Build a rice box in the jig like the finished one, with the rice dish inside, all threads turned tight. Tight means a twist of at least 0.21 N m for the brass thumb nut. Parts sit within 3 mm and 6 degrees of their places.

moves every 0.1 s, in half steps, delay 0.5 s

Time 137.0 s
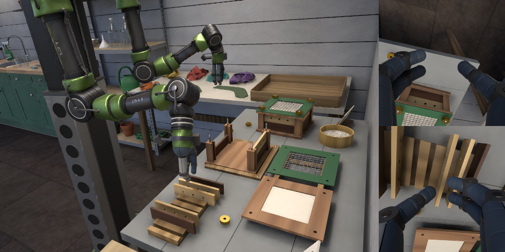C524 R485613418503599510525490596014t500484645i512515646m488515646e409565462 L529591585500600500539500592041t500530645i512471646m488471646e441566569

R497500498
hold
hold
hold
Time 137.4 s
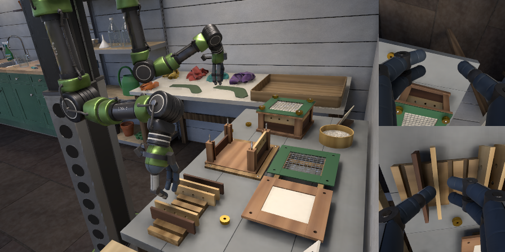C524 R471618407505600508551490585015t500484645i512515646m488515646e404566464 L529591585500600500539500592041t500530645i512471646m488471646e441566569

hold
R499500502
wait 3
R497512501i500501500m500501500
R497528501t500504499i500498500m500498500
R496540502t500501500i500499500m500499500
R496546502497502501500t500504498i500497499m500497499
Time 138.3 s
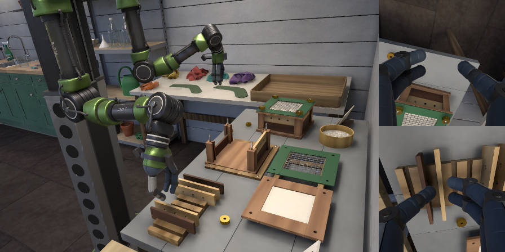C524 R471618407505600508552491585015t500484645i512515646m488515646e404566464 L529591585500600500539500592041t500530645i512471646m488471646e441566569

R496542502t500499500i500500501m500500501
R497536501
R499524502i500501501m500501501
Rt500499501
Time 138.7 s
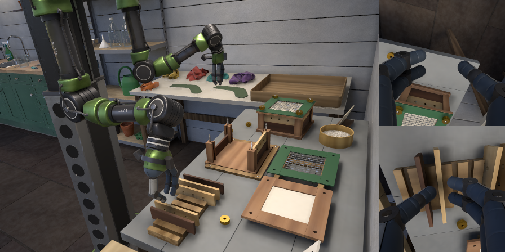C524 R471621407505600508552491585013t500485645i512515646m488515646e404566464 L529591585500600500539500592041t500530645i512471646m488471646e441566569

hold
hold
hold
Rt500505500i500494500m500494500
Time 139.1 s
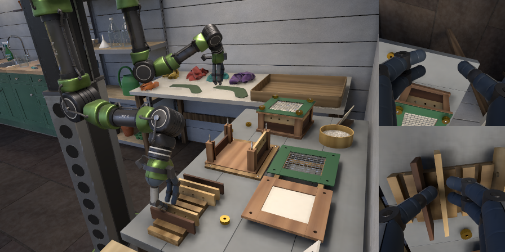C524 R471628407504600507553492585012t500485645i512515647m488515647e404566464 L529591585500600500539500592041t500530645i512471646m488471646e441566569

hold
Rt500505500i500494500m500494500
Rt500501500i500494500m500498500
Rt500508497i500494497m500493497
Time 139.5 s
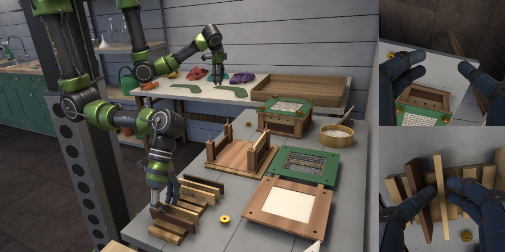C524 R471629407504600507553492585013t500485645i512515647m488515647e404566464 L529591585500600500539500592041t500530645i512471646m488471646e441566569

Rt500520489i500485492m500484492
Rt500530481i500478487m500477487
Rt500530481i500476487m500476487
R497492501t500528482
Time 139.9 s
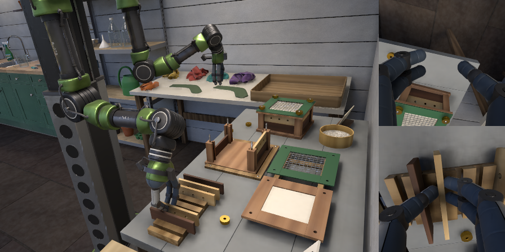C524 R471629407504600507553492585005t500488646i512510648m488510648e404566464 L529591585500600500539500592041t500530645i512471646m488471646e441566569

R498470499i500476487m500475487
R497442501
R501408503500498500500
R503386511500494500500
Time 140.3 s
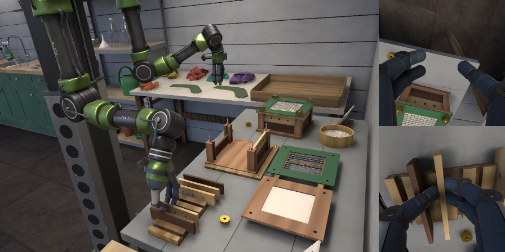C524 R471629407504600507553492585001t500490644i512509646m488509647e404566464 L529591585500600500539500592041t500530645i512471646m488471646e441566569

R512384526503484499500
R524396549503474499500
R540422578502458501500
R553442602500444500500
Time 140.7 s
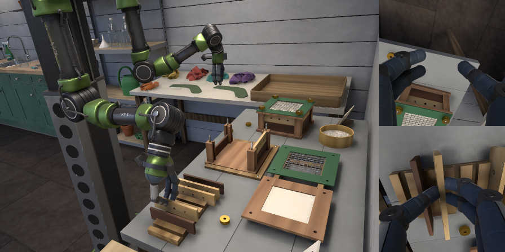C524 R471621407504600506552492585001t500491644i512509646m488509647e404566464 L529591585500600500539500592041t500530645i512471646m488471646e441566569

R563460620503434499500
R569470630503428499500
R570476636503424499500
R571478638503424499500
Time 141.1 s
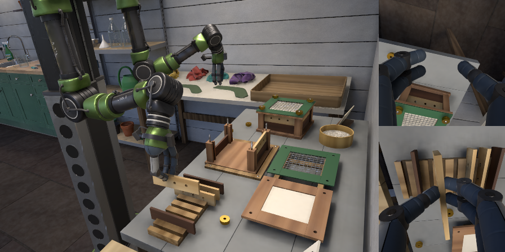C524 R475603414504600508540492591001t500491644i512509646m488509647e404566464 L529591585500600500539500592041t500530645i512471646m488471646e441566569

R571478638503424499500
R572476639504424500500
R572476639504424500500
R572476639504424500500
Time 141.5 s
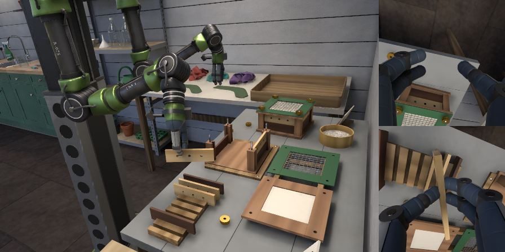C524 R486597435500600509501491600001t500491644i512509646m488509647e405566464 L529591586500600500539500592041t500530645i512471646m488471646e441566569

R572478637503426499500
R568482627503430499500
R556496609503440499500
R544516585503452499500
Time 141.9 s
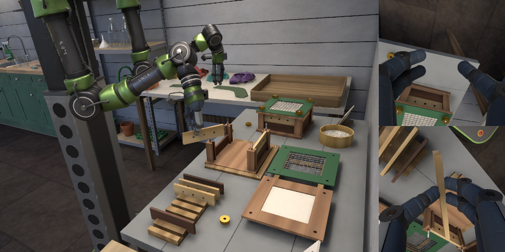C524 R499593459495600509458490590001t500491644i512509646m488509647e413565465 L529591586500600500539500592041t500530645i512471646m488471646e441566569

R529548557503468499500t500527483m500475486
R517572534503480499500
R505582515
R500572504
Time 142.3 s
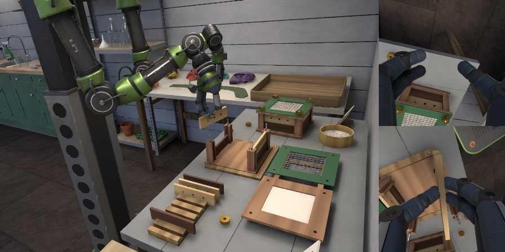C524 R510590480491599506425489566001t500491644i512509646m488509647e423563469 L529591586500600500539500592041t500530645i512471646m488471646e441566569

R498546499
hold
hold
hold
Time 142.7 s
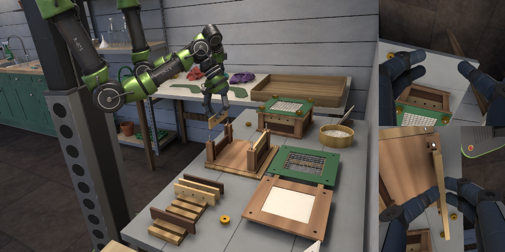C524 R515600488490599506416488553001t500491644i512509646m488509646e425563471 L529591586500600500539500592041t500530645i512471646m488471646e441566569

hold
hold
R497502498502500501500
R498506496503500502500
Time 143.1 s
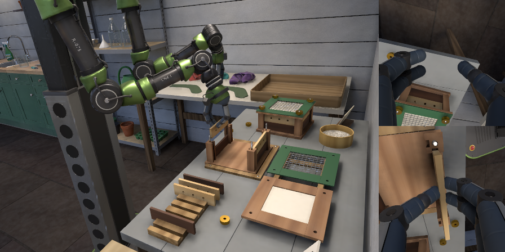C524 R515606488490599506416488553001t500491644i512509646m488509646e423563470 L529591586500600500539500592041t500530645i512471646m488471646e441566569

R498508496
R498508496503500502500
R498508499
R498508499t500527484i500475486
R498508499
R498508499
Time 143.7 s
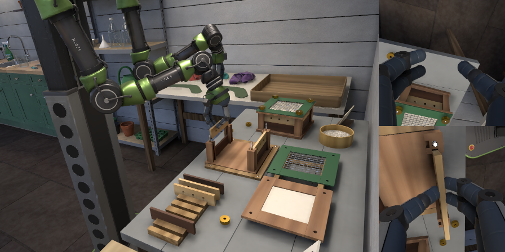C524 R515607488489599507416487553001t500491644i512509646m488509646e423563470 L529591586500600500539500592041t500530645i512471646m488471646e441566569

R496508500
R497508501
hold
R498502499
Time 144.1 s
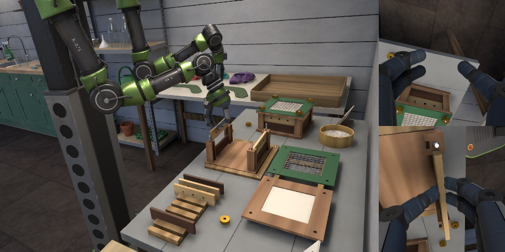C524 R515609488489599508416486553001t500491644i512509646m488509646e424563470 L529591586500600500539500592041t500530645i512471646m488471646e441566569

hold
hold
R497502498
R496516500
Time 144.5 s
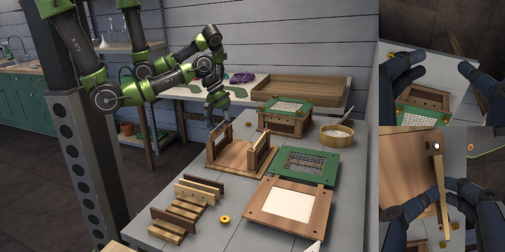C524 R515610488489599508416486553001t500491644i512509646m488509646e423563470 L529591586500600500539500592041t500530645i512471646m488471646e441566569

R496532500
R497542501
R497542501
R498528499
R498514499
R498504499501502498500
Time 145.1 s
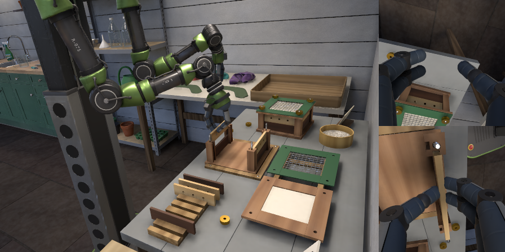C524 R515612488489599508416486553001t500491644i512509646m488509646e423563470 L529591586500600500539500592041t500530645i512471646m488471646e441566569

hold
hold
hold
Rt500514494i500487494m500486494
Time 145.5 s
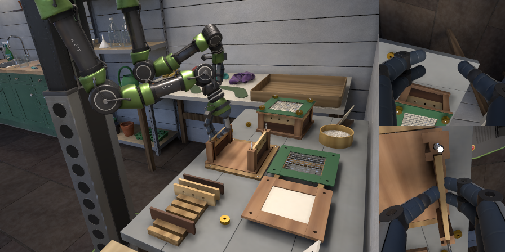C524 R514618488488599508416486553001t500491644i512509646m488509646e423563470 L529591586500600500539500592041t500530645i512471646m488471646e441566569

Rt500500501i500499500m500499500
Rt500499500i500501500m500501500
Rt500498500i500503500m500503500
Rt500497499i500503499m500503499
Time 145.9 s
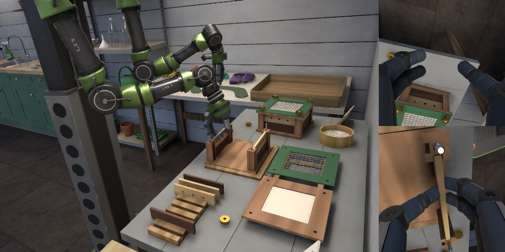C524 R514618488489599509417486553001t500491644i512509646m488509646e422563470 L529591586500600500539500592041t500530645i512471646m488471646e441566569

R498498499
Ri500502500m500502500
Rt500499500i500503500m500503500
Rt500498501
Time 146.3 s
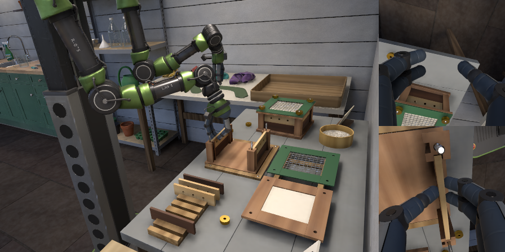C524 R515619488489599509417486553006t500488645i512511647m488511647e422563470 L529591586500600500539500592041t500530645i512471646m488471646e441566569

hold
R497486501t500498501
R497464501
R497436498
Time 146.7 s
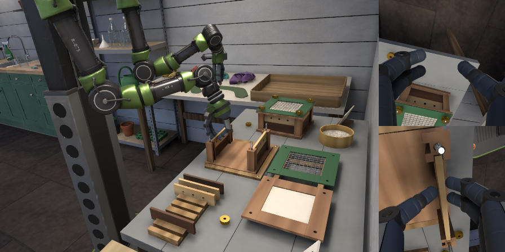C524 R515619488489599509417486553011t500486644i512514646m488514646e422563470 L529591586500600500539500592041t500530645i512471646m488471646e441566569

R497410498
R494402491500502500500
R489410484500508500500
R480436464499516502500
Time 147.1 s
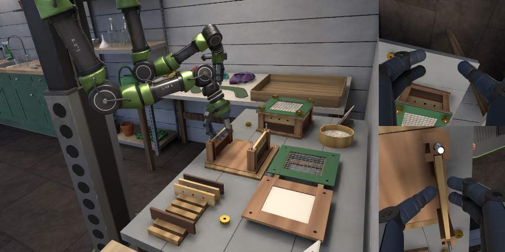C524 R515616488489599509417486554014t500484645i512515646m488516646e422563470 L529591586500600500539500592041t500530645i512471646m488471646e441566569

R469464444499528502500
R457492420500538500500
R445512401498550499500
R437524385498558499500
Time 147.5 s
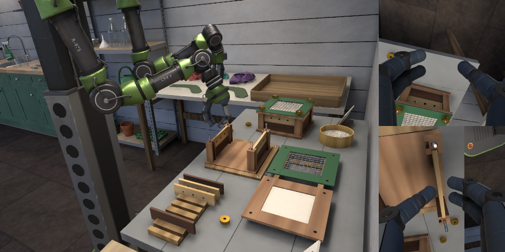C524 R514601487490599509417486555015t500484645i512515646m488516646e424563470 L529591586500600500539500592041t500530645i512471646m488471646e441566569

R432530377497562501500
R431532374497564501500
R431534374496564500500
R431532374496564500500
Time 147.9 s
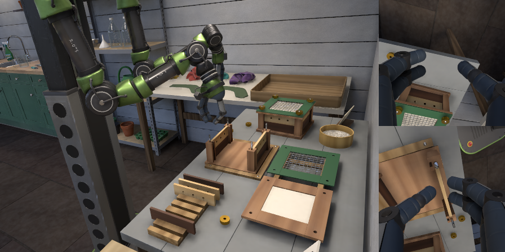C524 R508598475492599511430486570015t500484645i512515646m488516646e418564467 L529591586500600500539500592041t500530645i512471646m488471646e441566569

R431534374496564500500
R431534374497564501500
R431534374496564502500
R431534374496564502500
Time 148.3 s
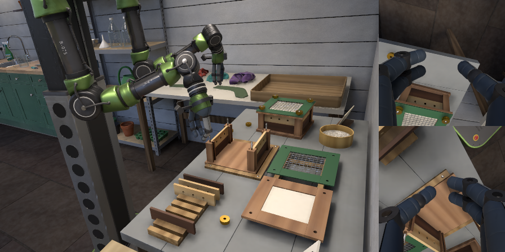C524 R497603454496599512460487591015t500484645i512515646m488516646e408565464 L529591586500600500539500592041t500530645i512471646m488471646e441566569

R431532374496564502500
R434532376496564502500
R436530382496560502500
R444528396496554502500
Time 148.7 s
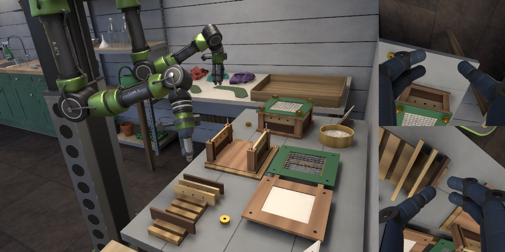C524 R487608436500599512492488599015t500484645i512515646m488516646e402566464 L529591586500600500539500592041t500530645i512471646m488471646e441566569

R453522415496542502500
R469514444497528501500
R484506469497516501500
hold
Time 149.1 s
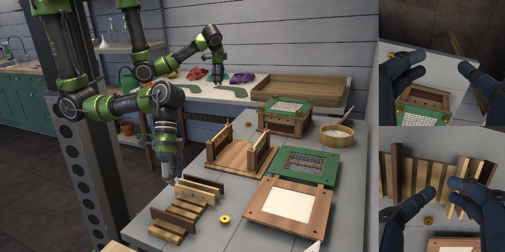C524 R474615412504599510534489594015t500484645i512515646m488516646e403566465 L529591585500600500539500592041t500530645i512471646m488471646e441566569

hold
hold
R499514502500498500500i500501500
R500528500t500504499i500498500m500498500
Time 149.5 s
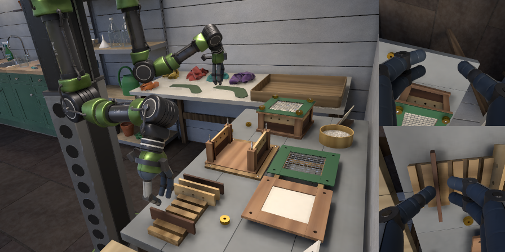C524 R468618400505600508552491585015t500484645i512515646m488516646e405566463 L529591585500600500539500592041t500530645i512471646m488471646e441566569

R500542500500498500500t500501500i500499500m500499500
R500548500t500504498i500497499m500497499
R499546502t500499500i500500501m500499500
R499536502
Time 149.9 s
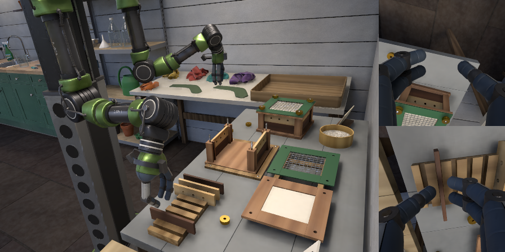C524 R468618400505600507553491585015t500484645i512515646m488516646e405566463 L529591585500600500539500592041t500530645i512471646m488471646e441566569

R499522502i500501501m500501501
Rt500499501
hold
hold
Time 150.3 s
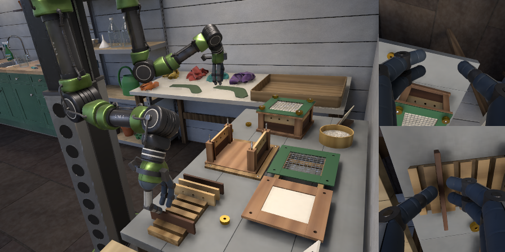C524 R468626400504600508552491585010t500487644i512514646m488514646e406566462 L529591585500600500539500592041t500530645i512471646m488471646e441566569

hold
Rt500504500i500495500m500495500
Rt500505500i500494500m500494500
Rt500505500i500494500
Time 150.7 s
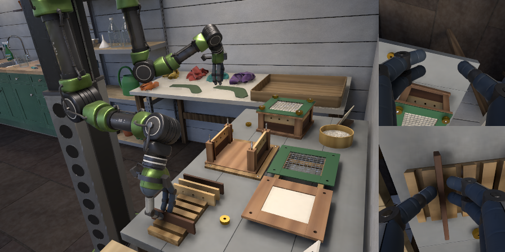C524 R468629400504600508552491585013t500485645i512515647m488515647e406566462 L529591585500600500539500592041t500530645i512471646m488471646e441566569

Rt500505500i500494500m500494500
Rt500506498i500495498m500495498
Rt500518490i500486493m500486493
Rt500528482i500478487m500478487
Rt500530480i500476486m500476486
R497494501t500529482i500475487m500475487
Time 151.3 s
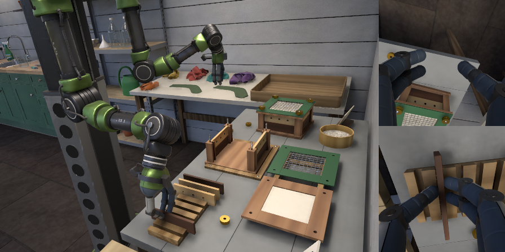C524 R468629400504600508552491585005t500488646i512510647m488511647e406566462 L529591585500600500539500592041t500530645i512471646m488471646e441566569

R497474501
R497446501t500528483
R501414503i500475486
R504396505504506498500
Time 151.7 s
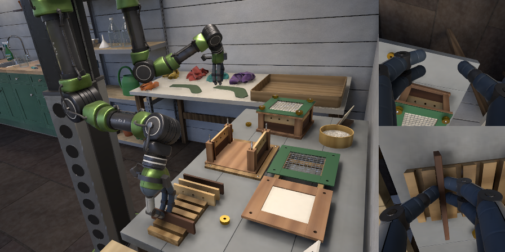C524 R468629400504600508552491585002t500491644i512509647m488509646e406566462 L529591585500600500539500592041t500530645i512471646m488471646e441566569

R513400517512516491500
R524418531521530485500
R537446548532546475500
R547466561538558464500
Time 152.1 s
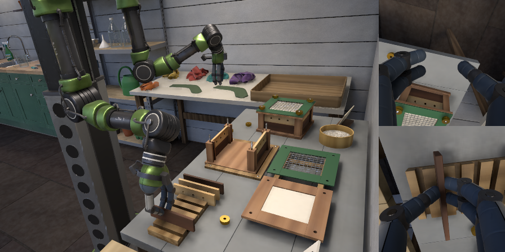C524 R468624400505600507552491585001t500491644i512509647m488509647e405566463 L529591585500600500539500592041t500530645i512471646m488471646e441566569

R554480573540568457500
R557484579536572452500
R560484586530576450500
R563484589523578451500
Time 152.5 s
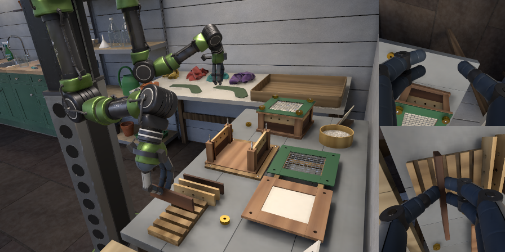C524 R471608404512598514560482578001t500491644i512509647m488509647e408565461 L529591585500600500539500592041t500530645i512471646m488471646e441566569

R565486590515580455500
R565486590509578461500
R562486587504576470500
R561486584502572478500
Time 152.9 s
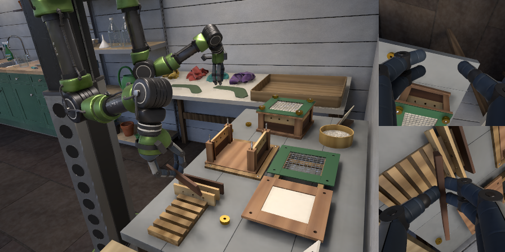C524 R481604416543587523576451543001t500491644i512509647m488509647e403566464 L529591585500600500539500592041t500530645i512471646m488471646e441566569

R561486581501570487500
R564486580500570493500
R566484584501572498500
R571484587502576504500
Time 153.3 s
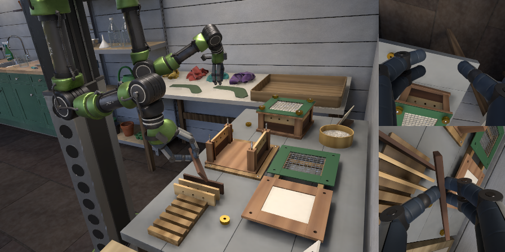C524 R494601430569572502572431504001t500491644i512509647m488509647e392565470 L529591586500600500539500592041t500530645i512471646m488471646e441566569

R576480595508582510500
R581478598513586513500
R583476602521590515500
R584476600526590516500
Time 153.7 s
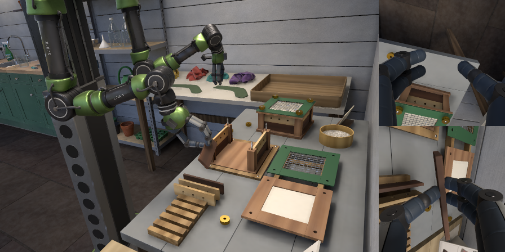C524 R505599443569567472562426476001t500491644i512509647m488509647e395565465 L529591585500600500539500592041t500530645i512471646m488471646e442566569

R582476596533590515500t500527484i500474486m500474486
R580476592539588512500
R579476590544588508500
R577478586547586503500
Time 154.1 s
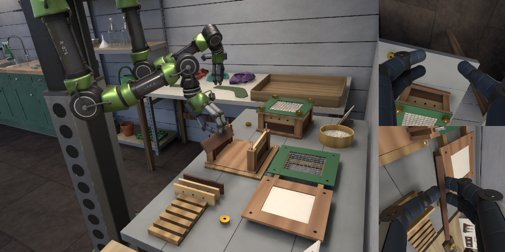C524 R518596458545572447547430446001t500491644i512509647m488509647e422564467 L529591585500600500539500592041t500530645i512471646m488471646e441566569

R574478582549584497500
R570482577550580491500
R560496567543570486500
R549514555534558486500
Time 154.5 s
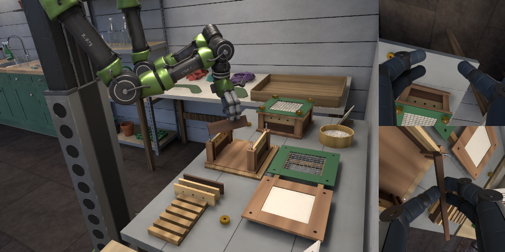C524 R532593475510584447515446417001t500491644i512509647m488509646e449553473 L529591586500600500539500592041t500530645i512471646m488471646e441566569

R531546537524540487500
R520572521515526490500
R506584509509514494500
R500576500
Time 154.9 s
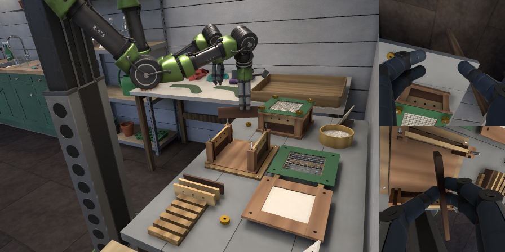C524 R545590490491596473471471409001t500491644i512509647m488509646e461545474 L529591586500600500539500592041t500530645i512471646m488471646e441566569

R497550498
hold
R497506498
hold
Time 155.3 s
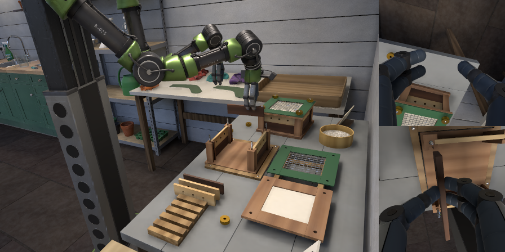C524 R550596497492599487450485415001t500491644i512509647m488509646e461545474 L529591586500600500539500592041t500530645i512471646m488471646e441566569

hold
hold
hold
hold
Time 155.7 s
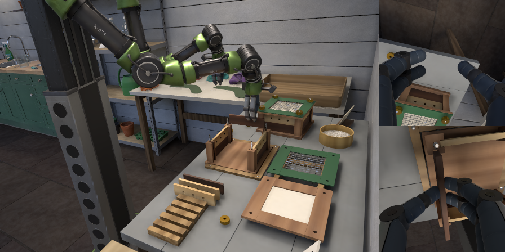C524 R551606497493599489447487416001t500491644i512509647m488509646e460546474 L529591586500600500539500592041t500530645i512471646m488471646e441566569

hold
R498498496
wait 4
R497502501
R497506501499500502500
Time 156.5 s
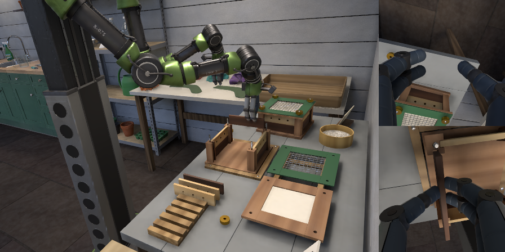C524 R551607497493599489447487416001t500491644i512509647m488509646e460546474 L529591586500600500539500592041t500530645i512471646m488471646e441566569

R497508501
R497508501
R496508500
R497508498
R497508498
R497508498
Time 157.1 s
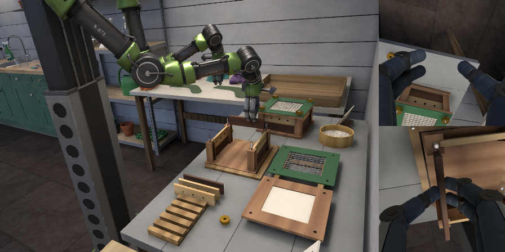C524 R551608497492599489447486416001t500491644i512509647m488509646e460546474 L529591586500600500539500592041t500530645i512471646m488471646e441566569

hold
hold
hold
hold
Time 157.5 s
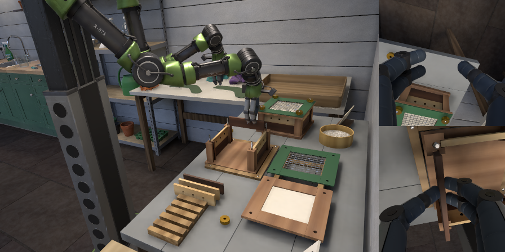C524 R551609497492599488447486416001t500491644i512509647m488509646e460545474 L529591586500600500539500592041t500530645i512471646m488471646e441566569

R496490500
R496480500498500499500
R496478500494500494500t500526485i500474485m500474485
R497480501492498490500
R497486501
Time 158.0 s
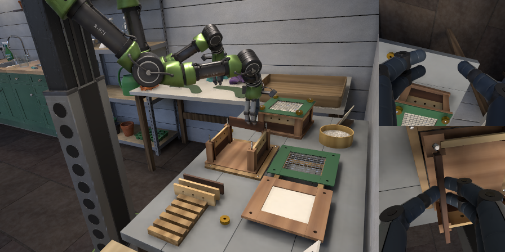C524 R551610497492599489447486416001t500491644i512509647m488509646e461545474 L529591586500600500539500592041t500530645i512471646m488471646e441566569

hold
R497496498499500497500
hold
hold
